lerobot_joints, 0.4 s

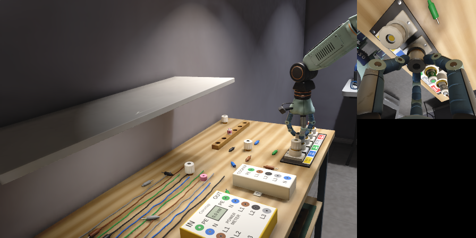R joints 21 0 118 5 52 44, 341 -132 86, 0 -1 -100, 38 -93 1, 30, tips 0 -23 146, 20 11 146, -20 12 146. Torso joints 164. Base. Camera 96 958 514, 59 -75 -30, -80 -60 -9
{"j1.pos": 21.2, "j2.pos": 0.0, "j3.pos": 117.7, "j4.pos": 4.8, "j5.pos": 51.8, "j6.pos": 44.2, "grip.pos": 21, "thumb_x.pos": 0.0, "thumb_y.pos": -22.9, "thumb_z.pos": 145.9, "index_x.pos": 20.1, "index_y.pos": 11.3, "index_z.pos": 145.5, "middle_x.pos": -19.5, "middle_y.pos": 11.6, "middle_z.pos": 145.9, "t1.pos": 163.7, "forward.pos": 0.0, "left.pos": 0.0, "turn_left.pos": 0.0}

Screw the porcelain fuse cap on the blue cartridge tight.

{"j1.pos": 21.4, "j2.pos": 0.1, "j3.pos": 117.4, "j4.pos": 5.1, "j5.pos": 52.2, "j6.pos": 95.0, "grip.pos": 10, "thumb_x.pos": 0.0, "thumb_y.pos": -5.2, "thumb_z.pos": 137.7, "index_x.pos": -1.9, "index_y.pos": -0.7, "index_z.pos": 133.2, "middle_x.pos": 3.1, "middle_y.pos": -1.5, "middle_z.pos": 132.9, "t1.pos": 163.7, "forward.pos": 0.0, "left.pos": -0.1, "turn_left.pos": 0.0}
